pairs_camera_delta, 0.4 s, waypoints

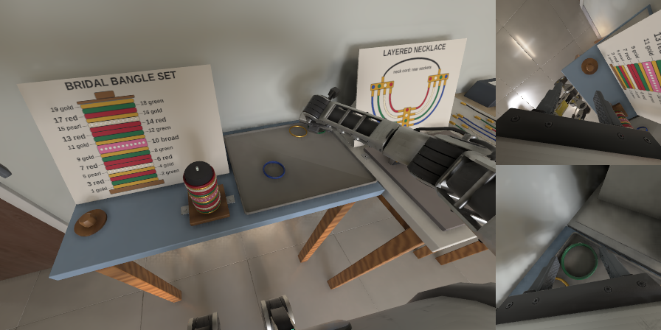R 265 -151 711, 35 1 94, 87 37 -33, 75. L -410 29 276, 0 66 75, 56 -62 55, 60. Base. Head -11 48. Camera 452, 0 -67 -75

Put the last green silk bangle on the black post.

R: position x=+0 y=+0 z=+1 rotation rx=+0.1 ry=-0.1 rz=-0.1 | L: position x=+0 y=+0 z=+0 | base forward=+0 left=+0 turn_left=+0.0
